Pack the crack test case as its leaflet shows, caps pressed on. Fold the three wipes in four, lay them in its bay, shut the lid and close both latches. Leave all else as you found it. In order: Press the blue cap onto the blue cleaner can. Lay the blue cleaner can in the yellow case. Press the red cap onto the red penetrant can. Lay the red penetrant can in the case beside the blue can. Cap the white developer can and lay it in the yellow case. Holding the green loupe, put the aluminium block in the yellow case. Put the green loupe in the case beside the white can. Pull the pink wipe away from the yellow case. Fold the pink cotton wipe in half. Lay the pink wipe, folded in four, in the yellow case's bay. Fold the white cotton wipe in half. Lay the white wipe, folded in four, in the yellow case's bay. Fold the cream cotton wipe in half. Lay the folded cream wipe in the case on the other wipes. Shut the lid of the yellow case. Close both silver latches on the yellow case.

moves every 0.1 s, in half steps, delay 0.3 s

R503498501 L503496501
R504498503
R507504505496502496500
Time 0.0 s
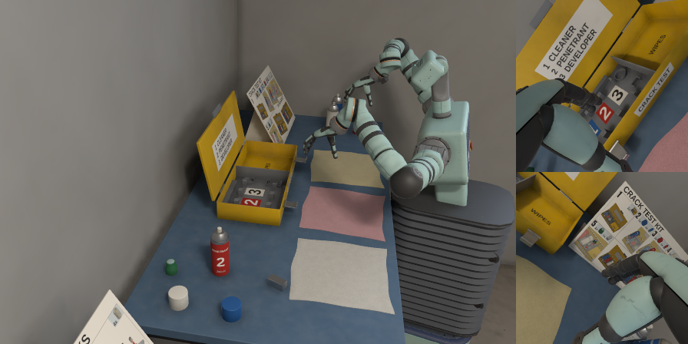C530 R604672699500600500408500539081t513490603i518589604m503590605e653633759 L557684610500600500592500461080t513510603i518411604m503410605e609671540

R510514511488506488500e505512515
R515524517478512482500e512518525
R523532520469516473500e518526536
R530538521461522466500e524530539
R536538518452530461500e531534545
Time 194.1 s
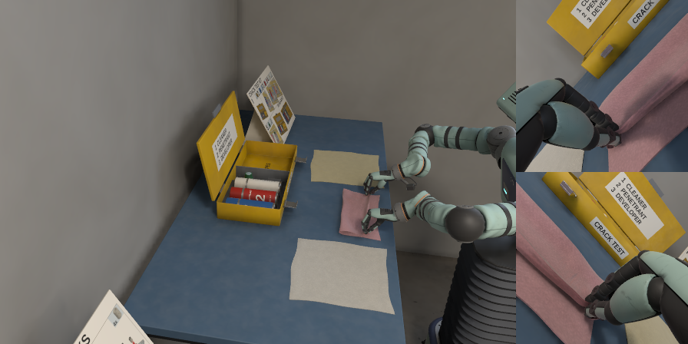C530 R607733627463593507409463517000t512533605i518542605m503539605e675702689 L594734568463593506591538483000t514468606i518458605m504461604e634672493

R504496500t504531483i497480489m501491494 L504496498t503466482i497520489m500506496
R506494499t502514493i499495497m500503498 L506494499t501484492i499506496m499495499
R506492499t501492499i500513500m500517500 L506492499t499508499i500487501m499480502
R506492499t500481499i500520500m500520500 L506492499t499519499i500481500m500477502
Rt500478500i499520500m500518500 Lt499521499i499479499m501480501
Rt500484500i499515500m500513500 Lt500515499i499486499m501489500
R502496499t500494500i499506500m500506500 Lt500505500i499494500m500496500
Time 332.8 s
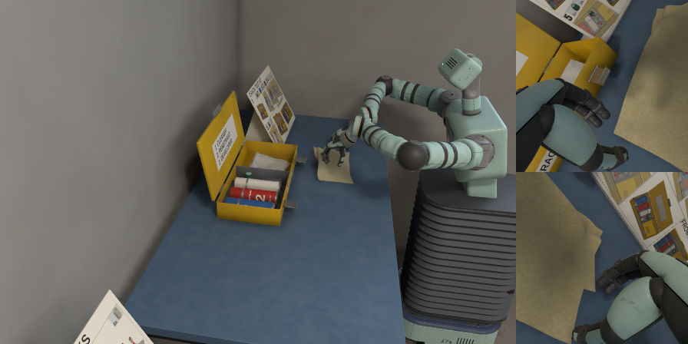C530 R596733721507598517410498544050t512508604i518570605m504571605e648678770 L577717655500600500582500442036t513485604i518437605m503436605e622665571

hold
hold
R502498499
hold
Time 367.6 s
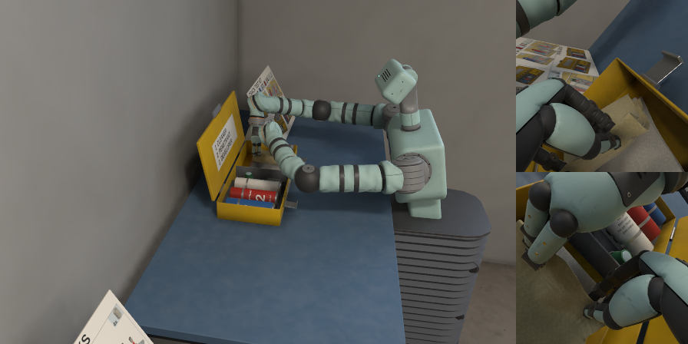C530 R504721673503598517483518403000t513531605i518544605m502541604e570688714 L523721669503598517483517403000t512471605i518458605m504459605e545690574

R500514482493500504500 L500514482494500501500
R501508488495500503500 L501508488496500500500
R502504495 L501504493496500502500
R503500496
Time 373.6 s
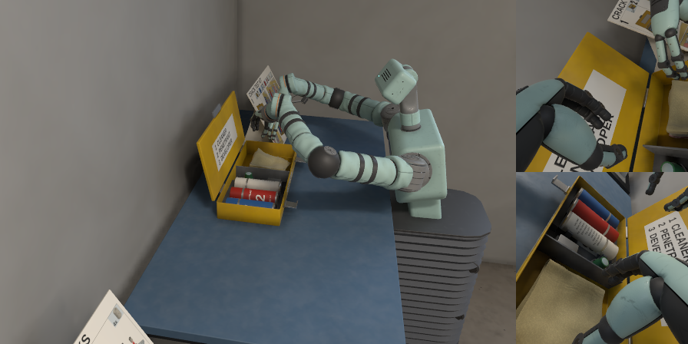C530 R526701686500600500447500415081t513489603i518589604m504589605e593684745 L503677642483596521558527423031t513483604i517439605m503439605e552659548

R546496502499512498500 L457448512508470512500
R547496499500512500500 L457448512508470512500
R545496496500512500500 L456452515508470512500
R546496493499512498500 L453456514508472512500
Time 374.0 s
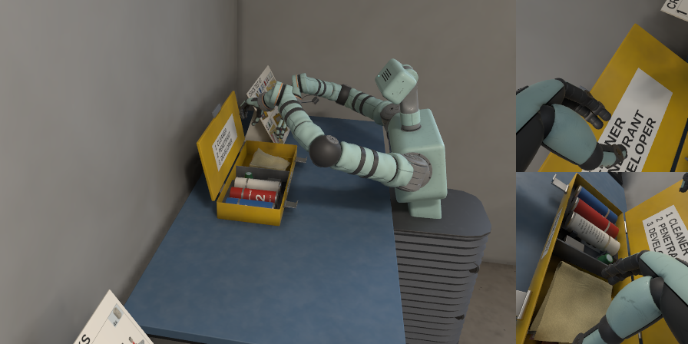C530 R536701687500600500439500421081t513489603i518589604m504589605e601681750 L493666644472593522572536440031t513483604i517439605m503439605e553652554

R546498493499510498500 L453462514506474513500
R546498493499510498500 L453472514505476511500
R547496492500512500500 L452482515504478509500
R547496492500512500500 L452490515503482510500
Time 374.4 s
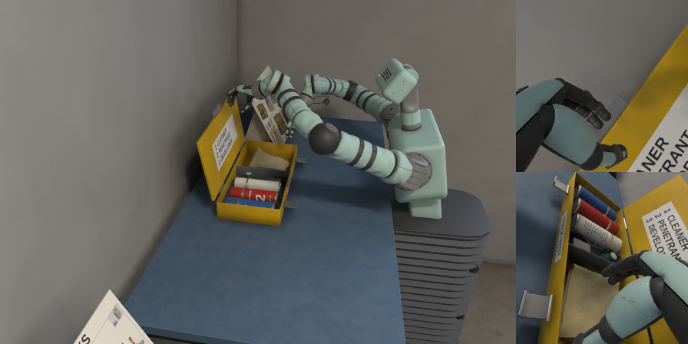C530 R545701686499600500432499427081t513489603i518589604m504589605e609678754 L482656647460590520579545459031t513483604i517439605m503439605e552648565

R546496493499510498500 L453496514503484510500
R537496493501508497500 L461500511502488508500
R530498494502506499500 L470500506501492506500
R521498494500504500500 L479500502502494504500
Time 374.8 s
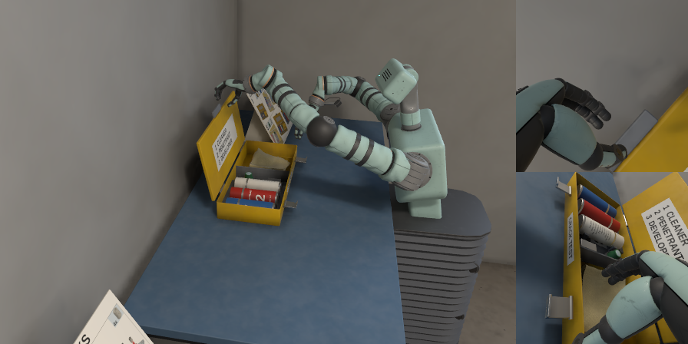C530 R556701684499600499426499433081t513489603i518589604m504589605e616674757 L471654651453587516582550472031t513483604i517439605m503439605e552649578

R513496496 L489500501502496504500
R505496497500502500500 L497500499
hold
hold
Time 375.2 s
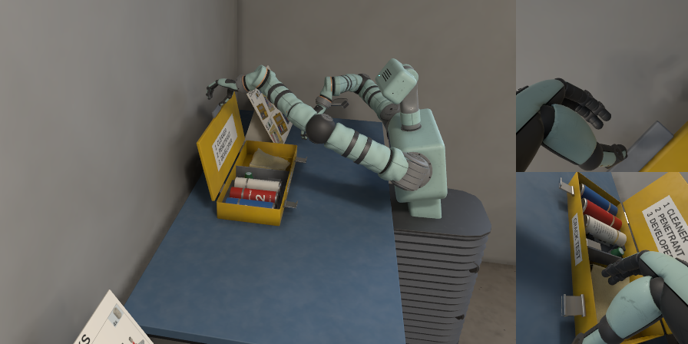C530 R560701684500600500423500436081t513489603i518589604m504589605e619672758 L465654652450585515582553476031t513483604i517439605m503439605e552651585

hold
R504496498
hold
hold
hold
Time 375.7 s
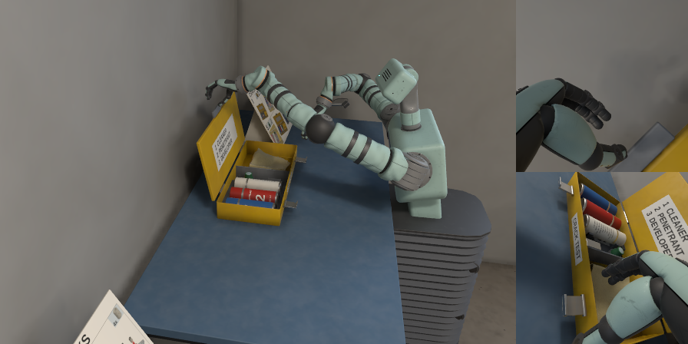C530 R560701684500600500423500436081t513489603i518589604m504589605e619672758 L465654652449585515581553476031t513483604i517439605m503439605e552651585

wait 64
L504500496
L504504496
L506510495
L506514495
L509520496
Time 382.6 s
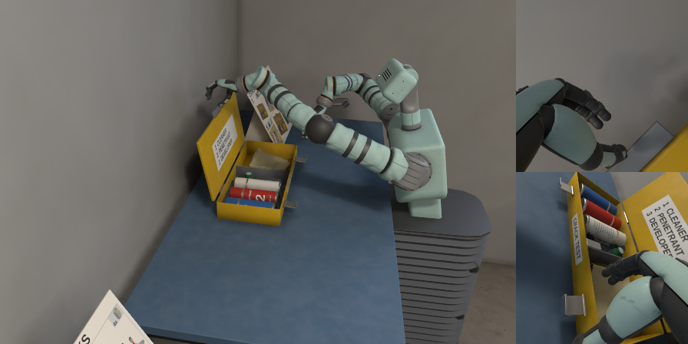C530 R560701684500600500423500436081t513489603i518589604m504589605e619672758 L465655652449585515581553476031t513483604i517439605m503439605e552651584

L509528496
L508528494
L509524496e497504490
L509520496
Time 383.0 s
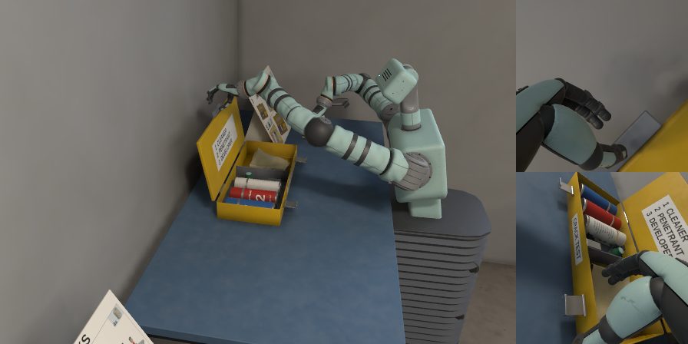C530 R560701684500600500423500436081t513489603i518589604m504589605e619672758 L466660652449585515581553476031t513483604i517439605m503439605e551653581

L507514496
L507508496
L511506495
L513502496
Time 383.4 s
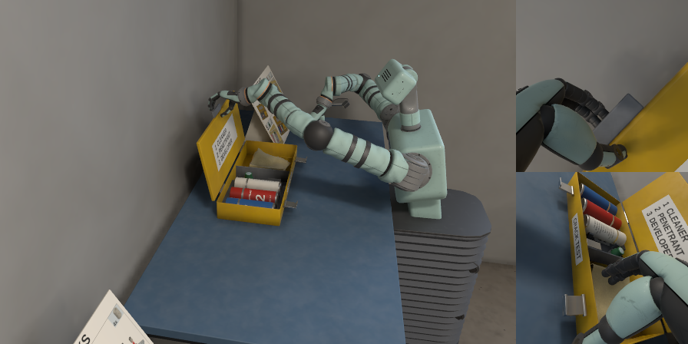C530 R560701684500600500423500436081t513489603i518589604m504589605e619672758 L467665652449585515581553476031t513483604i517439605m503439605e550653578

L515496495
L519492493i500502500
L521492494501500502500
L525492492
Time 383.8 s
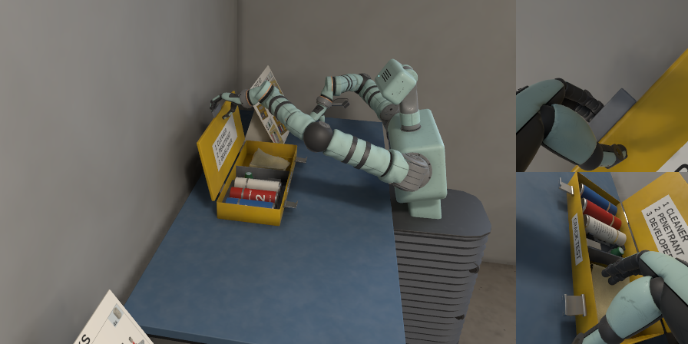C530 R560701684500600500423500436081t513489603i518589604m504589605e619672758 L469666651449585515581553476032t513483604i517437606m503439605e550653576

L530492492i500503499
L532492493499500503500
L534492492i500503499
L536492491
